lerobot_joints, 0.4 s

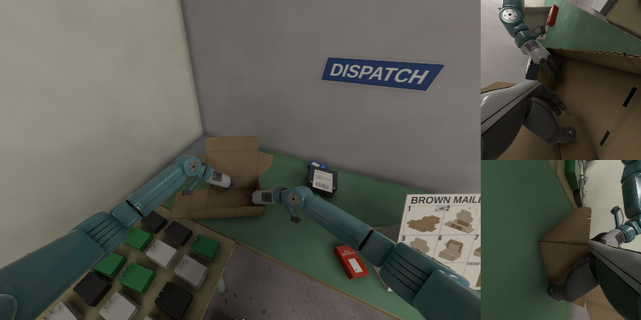R joints 51 19 -66 69 72 -29 -87, 584 -10 20, 68 13 -72, -19 98 1, 36, tips 15 22 125, 21 74 126, 4 72 125. L joints 46 25 -40 76 61 -60 -72, 589 151 50, 43 9 -90, -6 100 7, 37, tips 15 -17 124, 21 -69 126, 4 -69 126. Torso joints 318. Base. Camera 146 12 602, 75 10 -65, 13 -99 0
{"right_j1.pos": 51.0, "right_j2.pos": 18.7, "right_j3.pos": -65.5, "right_j4.pos": 69.4, "right_j5.pos": 71.8, "right_j6.pos": -28.5, "right_j7.pos": -86.8, "right_grip.pos": 37, "right_thumb_x.pos": 15.2, "right_thumb_y.pos": 21.8, "right_thumb_z.pos": 124.6, "right_index_x.pos": 20.9, "right_index_y.pos": 73.7, "right_index_z.pos": 125.6, "right_middle_x.pos": 4.2, "right_middle_y.pos": 71.7, "right_middle_z.pos": 125.3, "left_j1.pos": 46.3, "left_j2.pos": 24.9, "left_j3.pos": -40.3, "left_j4.pos": 75.7, "left_j5.pos": 60.9, "left_j6.pos": -59.6, "left_j7.pos": -72.4, "left_grip.pos": 38, "left_thumb_x.pos": 15.2, "left_thumb_y.pos": -17.4, "left_thumb_z.pos": 124.5, "left_index_x.pos": 21.2, "left_index_y.pos": -69.5, "left_index_z.pos": 125.8, "left_middle_x.pos": 4.2, "left_middle_y.pos": -69.0, "left_middle_z.pos": 125.5, "t1.pos": 317.7, "forward.pos": 0.0, "left.pos": 0.0, "turn_left.pos": 0.0}

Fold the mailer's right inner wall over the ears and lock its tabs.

{"right_j1.pos": 51.0, "right_j2.pos": 19.8, "right_j3.pos": -65.4, "right_j4.pos": 70.2, "right_j5.pos": 75.3, "right_j6.pos": -28.4, "right_j7.pos": -91.7, "right_grip.pos": 26, "right_thumb_x.pos": 15.2, "right_thumb_y.pos": 26.8, "right_thumb_z.pos": 124.6, "right_index_x.pos": 20.9, "right_index_y.pos": 67.7, "right_index_z.pos": 125.6, "right_middle_x.pos": 4.2, "right_middle_y.pos": 65.8, "right_middle_z.pos": 125.4, "left_j1.pos": 41.4, "left_j2.pos": 33.9, "left_j3.pos": -38.4, "left_j4.pos": 91.2, "left_j5.pos": 63.4, "left_j6.pos": -64.2, "left_j7.pos": -69.0, "left_grip.pos": 45, "left_thumb_x.pos": 13.5, "left_thumb_y.pos": -13.3, "left_thumb_z.pos": 124.5, "left_index_x.pos": 21.2, "left_index_y.pos": -71.5, "left_index_z.pos": 125.8, "left_middle_x.pos": 4.2, "left_middle_y.pos": -72.0, "left_middle_z.pos": 125.5, "t1.pos": 317.3, "forward.pos": 0.0, "left.pos": 0.0, "turn_left.pos": 0.0}
